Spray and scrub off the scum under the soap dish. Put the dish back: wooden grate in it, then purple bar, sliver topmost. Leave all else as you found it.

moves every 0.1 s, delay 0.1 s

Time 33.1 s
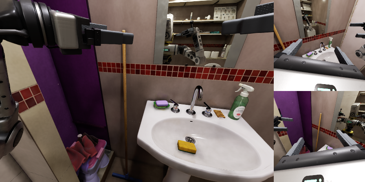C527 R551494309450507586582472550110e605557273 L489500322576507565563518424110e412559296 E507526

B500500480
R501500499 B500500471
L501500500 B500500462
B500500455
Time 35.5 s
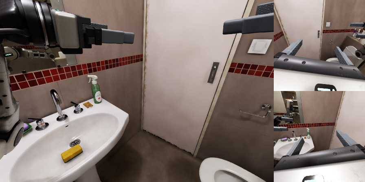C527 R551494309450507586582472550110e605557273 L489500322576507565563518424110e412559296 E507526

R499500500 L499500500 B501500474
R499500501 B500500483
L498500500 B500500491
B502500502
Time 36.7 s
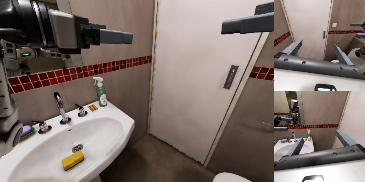C527 R551494310450507586582472550110e603557279 L489500322576507565563518424110e409559295 E507526

L499500500 B548504579
B548504579
B547504577
B545503573
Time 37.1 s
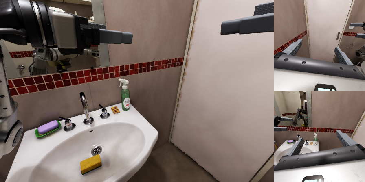C527 R551495310450507586582472550110e604557273 L488500322576507565563518424110e411559295 E507526

B541502567
B536502560
B530502550
R500499499 B524501540
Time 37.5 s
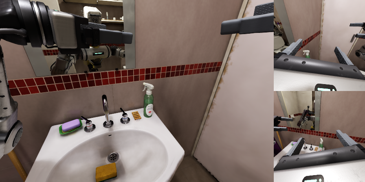C527 R551495310450507586582472550110e604557273 L488500322576507564563518424110e411559295 E507526

L501500499 B517500528
B509500516
R501499498 L502499499
hold
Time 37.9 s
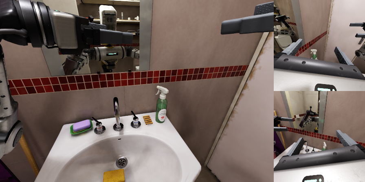C527 R551494310450507586582472550110e604557273 L489500322576507564563518424110e412559295 E507526

R501500499
hold
hold
hold
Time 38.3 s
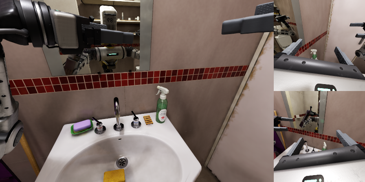C527 R551494309450507586582472550110e605557273 L489500322576507565563518424110e412559296 E507526

E501501
E510515
E524539
E537560
E538562
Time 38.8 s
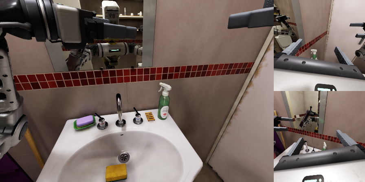C534 R557491306457507590586472543110e608554266 L496497323581507559557518420110e418556303 E512533

E527543
hold
hold
hold
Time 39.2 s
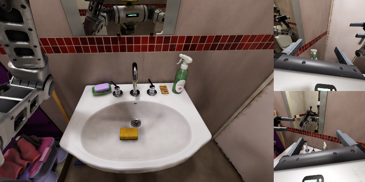C542 R565487301465507594589472535110e612550257 L506493324586507551549518415110e425552311 E517542

hold
hold
hold
R501508504499500500480 L495508503499500502482
R503518509498499501500 L489518508497500505500
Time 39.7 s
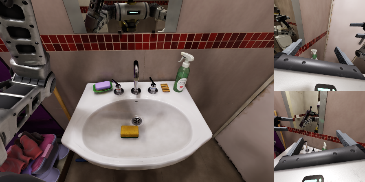C543 R565488302465507594589472535095e611551256 L505494325586508551549518415102e424552311 E517542

R505532516496499502500 L480533514494500510500
R506544522495498502500 L473544519492500514500
R507551525494498502500e488545483 L469551521491500515500
R507553526493498502500e486543481 L467553522491500516500
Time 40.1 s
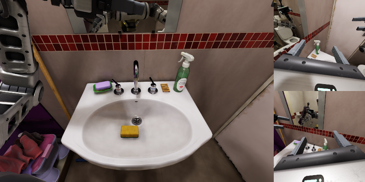C543 R568508312462514592589478540090e609567250 L493514333582531548545517412092e413558303 E517542

R508553526493498502500e485538480 L467554522491501516500
R508553526494498502500 L466553521490500516500
R508554526494498503500 L466553521490500516500e482506482
R507554526493498503500 L466553521491500517500e485503485
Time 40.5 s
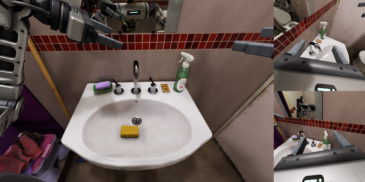C543 R571531323459521589588485545090e602582242 L479537342572555542541515410092e403562294 E517542

R507553526493499502500 L466553522491500517500e487501487
R507553526493499502500 L465552521491500517500e489499490
R508553526493498502500 L465552521491500516500
R508553526494498502500 L464552521491500516500
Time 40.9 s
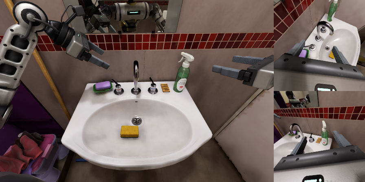C543 R574553334455528585587492548090e597589237 L464559351557576532537512408092e398562289 E517542

R508552525494498502500 L464552521490500517500
R506551525494498502500 L465551521491499516500
R503546526495499502500e488504508 L470548521492499514500
R498539526496499502500e486503512 L476545520494500512500
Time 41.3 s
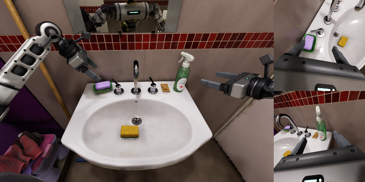C543 R576574345452533581586499551090e593591237 L450580360538590521535507407092e398561290 E517542

R492530525e486501515 L487540520496500508500
R488522524 L497533519498500504500
R490515518 L503524515
R493509512 L503515510
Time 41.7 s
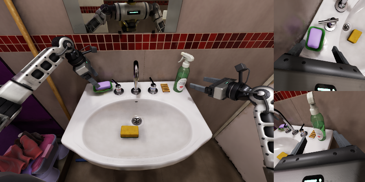C543 R572583353452534581586500551090e588592243 L448592367534592518534506406092e403564293 E517542

R497504505 L502506504
hold
L500500500
hold
R500500500
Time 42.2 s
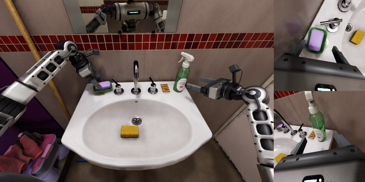C543 R571584355452534581586500551090e587592244 L449594368533592519534507406092e404565294 E517542

hold
R497502504 L501502501500500501497
R493507512 L502507504500500501497
R488512521 L502512507
R483516528 L502516510500501500500
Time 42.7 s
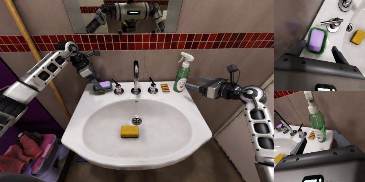C543 R569587359452534581586500551090e585591247 L449597370533593519534507406089e406565295 E517542

R481516531 L503519509
R482514531 L502520505
R484511527 L501518502
R487509522 L500514501
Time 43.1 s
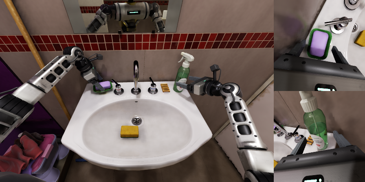C543 R562592371452534581586500551090e578587257 L450604372533593518533507406089e408567295 E517542

R491506514 L500509500
R496503506
R500501501500500500460 L500500500500500500484
R501500500500500500460
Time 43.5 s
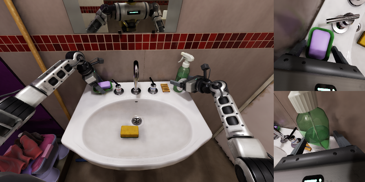C543 R558595376452534581586500551087e576585260 L450607372533593519533507406089e408568295 E517542

R500500500500500500476 L500500500
R500500500
hold
hold
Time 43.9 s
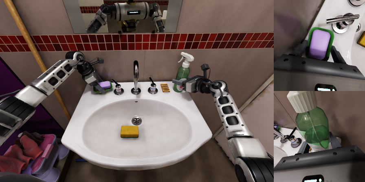C543 R559594376452534581586500551057e576585260 L450607372533593519533507406079e408568295 E517542

hold
hold
R500496498 L499497499
R500492495 L498492497500499500500
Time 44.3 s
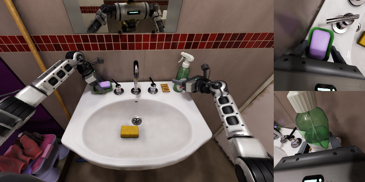C543 R559594376452534581586500551057e576585260 L450607372533593519533507406079e408568295 E517542

R497486489500499500500 L496486491501494500500e491501493
R492483480499498499500e503510488 L494483484500488500500
R484483467498497498500e502515480 L491485476500479500500
R477487457497495498500e503518474 L488487470500471500500
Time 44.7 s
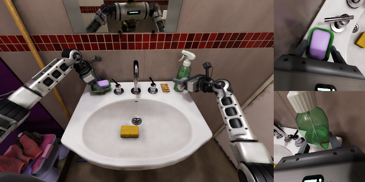C543 R555588367450536579585500553057e578589254 L447601366529593524549507413079e402568289 E517542

R472491452496494498500 L487491466500467500500
R469493453495494497500 L488494465500465500500
R465496458495494496500 L489498465500464499500
R461499463494494495500 L489502465500465499500e485498477
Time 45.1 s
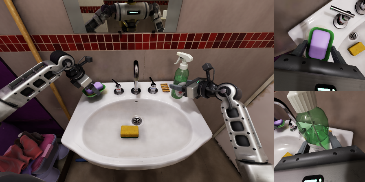C543 R543585348446543572580499560057e579595245 L442598351513592536585508448079e391565277 E517542

R458502468493494494500 L489506465499465500500
R457502472492494494500e486504501 L489507465499466500500
R458503473492495495500 L491509469500471500500
R461502474493495495500 L493512474500478500500
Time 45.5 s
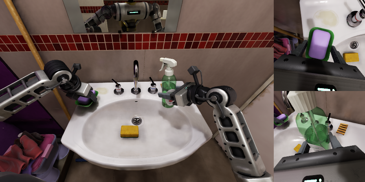C543 R525587335445555563575500566057e574597244 L438601337496592538599508493079e387566269 E517542

R471502480495496496500 L497514483500487500500
R481500488497497497500 L499513491
R490500494 L500509496499499500500
L500504498
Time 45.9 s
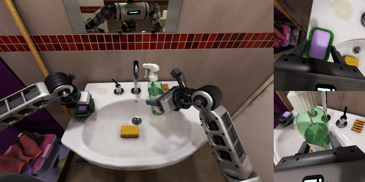C543 R516587329445561557572500569057e571597246 L437606332491592537600508504079e387567266 E517542

L501502499
hold
L500500500
hold
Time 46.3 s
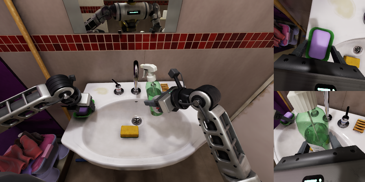C543 R516587329445561557572500569057e571597246 L437607332491593537600507504079e387568266 E517542

L500500500500500500511
hold
hold
hold
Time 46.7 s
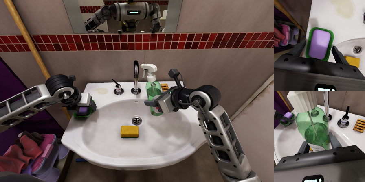C543 R516587329445561557572500569057e571597245 L437607332491593537600507504090e387568266 E517542

hold
L500495499
R499499499 L500489498
R494499496498500498500 L500479497500500499500
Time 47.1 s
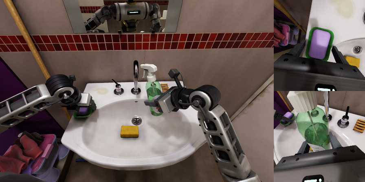C543 R516587329445561557572500569057e571597245 L437605331491593537600507504090e387567266 E517542

R486499493495500495500 L501473497500500497500
R475499488491500492500 L504471499501502489500e495495493
R466499484488500489500e481486528 L507472502502504481500e497505483
R461500483486500487500e483477536 L511473505503506472500e504521476
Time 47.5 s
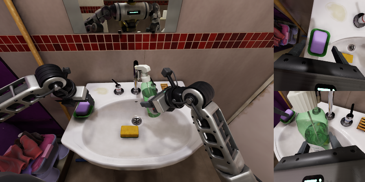C543 R508588325451571551572500569057e565593253 L438594331502593538600497503090e385565263 E517542

R462501487486500487500e485470540 L512473508503508466500e512532475
R465505498486500487500e484464540 L513474510504508463500
R468508508487500487500e480460538 L515475511504508462500
R471510514487500488500e476457534 L518476513504508462500
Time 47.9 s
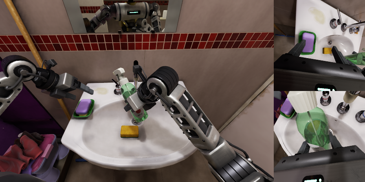C543 R492589322467588535572500569057e558579270 L444583334550577539586450491090e392579256 E517542

R474509515488500489500e474457528 L519478514504508462503
R480506513491500492500e478464520 L520479515504507463500
R486504509494499495500e485474512 L518481514503507465500
Re493487505 L514485510502506473500
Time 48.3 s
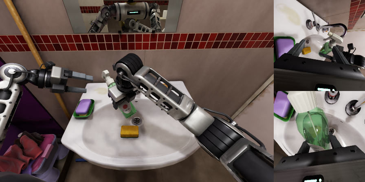C543 R483593328481596520573500569057e549563279 L451574340586537535545413479093e404590259 E517542

R498499501 L509490506502504483500
L505495502501502492500
hold
L500500500
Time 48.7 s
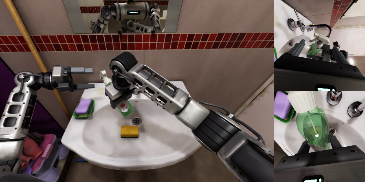C543 R481594328482596519572500569057e548563279 L455571343594516530523406475093e408593261 E517542

hold
L501500500
L507500502
L514501504501499500500
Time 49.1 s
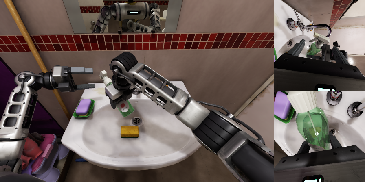C543 R482594328482596519572500569057e548563279 L456571343594516530524406475093e409593261 E517542

L522502507501499501500
L527503508501500501500
L524502508501500501500
L518501506501500501489
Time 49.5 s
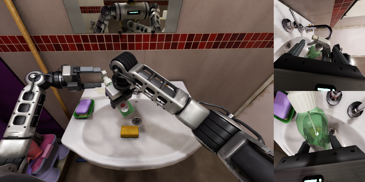C543 R482594328482596519572500569057e548563279 L465572346594516531525407474093e412594264 E517542

L510501503e507503504
hold
hold
L500499499500500500494
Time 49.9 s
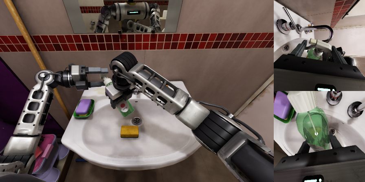C543 R482594328482596519572500569057e548563279 L468572347594517531526407474082e414595265 E517542

hold
L500499499500500500490
L500500499500500500490
R500499501500501500500 L500500499500500500490
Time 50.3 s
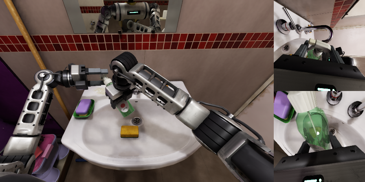C543 R482594328482597519572500570057e548563279 L468571347593517531526407473068e413595265 E517542

L501500499500500500490
L501501499499500500490
hold
hold
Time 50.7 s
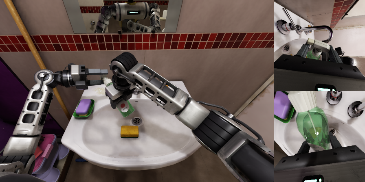C543 R482594328482597519572500569057e548563279 L468571347593517532526407473061e413595265 E517542

hold
L500501499500501500521
hold
R500498500 L501501499
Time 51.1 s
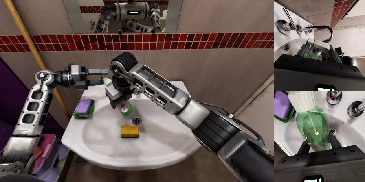C543 R482594328482597519572500569057e548563279 L468571347593517532526407473080e413595265 E517542

R504499498 L505500498
R510499497e513498502 L510500497
R516499496e521497503 L515500496
R518498495e522499501 L518500495
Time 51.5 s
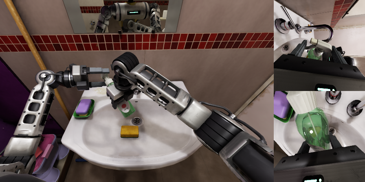C543 R485593328482596519572500569057e553562279 L472572346593517531526407473081e415595265 E517542

R516499494 L516500495
R512499495 L512500496500500500494
R507500498 L507500498
L503499499500500499490
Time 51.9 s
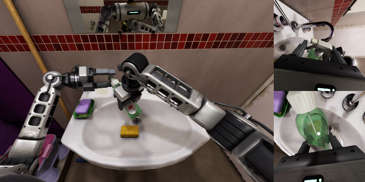C543 R490594326482597519572500569057e559563279 L477572344593517531526407473076e416596264 E517542

R500499500 L500499499500500499490
L500499499499500500490
L500499499499500500490
L501500499499500500490
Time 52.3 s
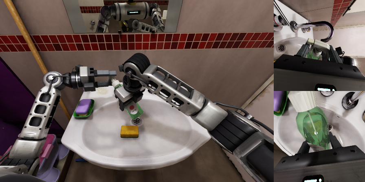C543 R491594326482597518572501569057e559563279 L477571344593517532526407473061e416596264 E517542

hold
hold
hold
hold
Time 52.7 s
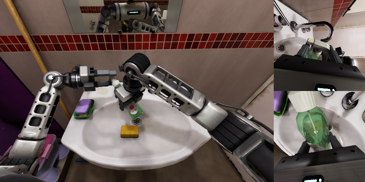C543 R491594326482597518572500569057e559563279 L477571344593517532526407473060e416596264 E517542

hold
hold
hold
L500503500499501500524
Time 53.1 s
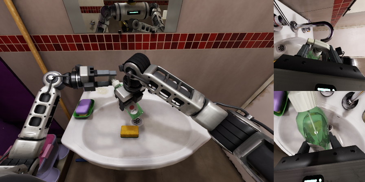C543 R491594326482597518572500569057e559563279 L477571344593517532526407473060e416596264 E517542

L498505500
L493503498
R500498500501500500500 L487499495
R504496496504500503500 L478496491501501501500
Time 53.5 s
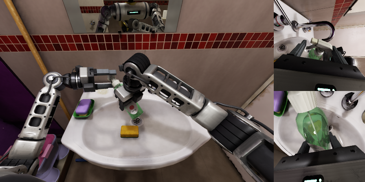C543 R491594326482596519572500569057e559563279 L475572344593517531526407474084e415596263 E517542

R509492492508500508500 L473497486503504503500
R520488490515500515500 L478501481506509507500
R529485490520500519500 L488506478509514512500
R539488499521500520500 L496509475511518516500
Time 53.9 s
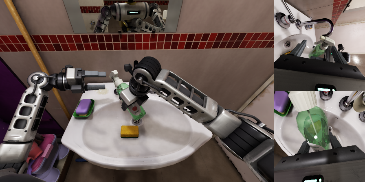C543 R498589322464585538573500569057e576572271 L466572336594524522531413463084e408593260 E517542

R545492511519500519500 L500512474513521517500
R550496522518500517500 L501513474514522518500e489488509
R552497528516501515500 L501514474514522518500
R553497532514504512500 L502515476513521519500
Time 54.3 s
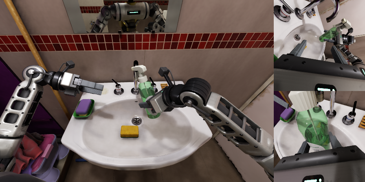C543 R519587330445561558573500569057e597579251 L466578325588547500536432436084e403588264 E517542

R552497535511506509500 L506517479513521519500
R551497536509506507500 L514521486513521518500
R550497538508506507500 L522526492513522518496
R545499542508507506500 L527529497514521518500e514497529
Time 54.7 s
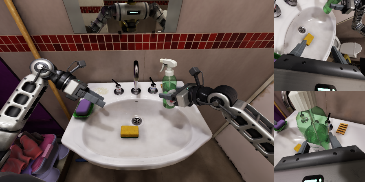C543 R538587343444547568577500563057e604578245 L470586319573567488530452417084e401583271 E517542

R540501547507507504500 L529529499514521517500e516495531
R533504551505506503500 L529530499513520516500e516493530
R528506553504506503500 L527531500511518516500e520496527
R521509546503505502500 L522533499508513512500e520504515
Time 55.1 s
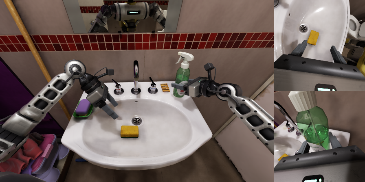C543 R556588367449536578584500555057e598576253 L484600318545588484509478403080e409581284 E517542

R515510537502504501500 L515534499506508507500e514508503
R507510524 L509535498
R500510513 L506533498501501500500
R498508504500500500500 L503526498
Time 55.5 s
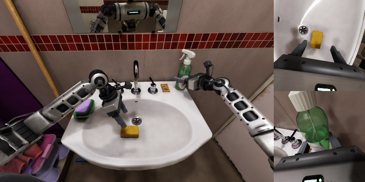C543 R560593378452534581586500552057e590575262 L488613318539591486503483401080e413584283 E517542

R498504501 L502517499500500500500
L501508499
hold
hold
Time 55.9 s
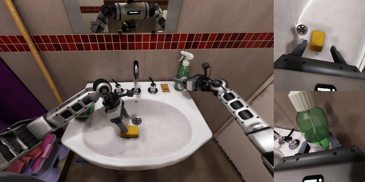C543 R560594379452534581586500551057e589575262 L489619318538591485503483401080e413585282 E517542

L500500500
R499501500500500500527 L500501500500500500494
L501506500
R500500499 L502513499
